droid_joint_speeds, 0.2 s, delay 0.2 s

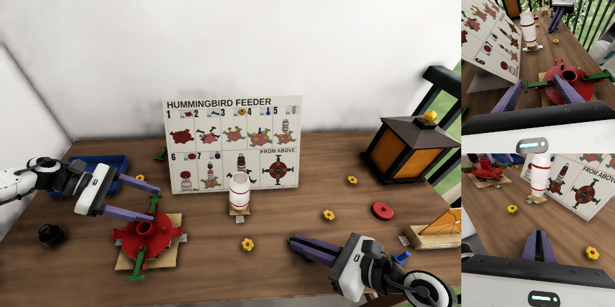R joints -31 21 9 122 -116 52 -53, 376 -202 778, 60 55 -57, 68 -74 0, 11. L joints 68 51 -98 67 -30 62 -106, 496 195 821, -2 -82 -57, -100 2 0, 84. Torso joints 367. Base. Head -4 44. Camera 152 -6 1340, 72 -5 -69, -7 -100 0

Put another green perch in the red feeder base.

[0.00, 0.00, 0.00, 0.00, 0.00, 0.00, 0.00, 1.00, -0.16, -0.05, 0.28, -0.44, 0.38, 0.05, -0.04, 0.40, 0.000, 0.000, 0.000, 0.00, 0.00, 0.00]
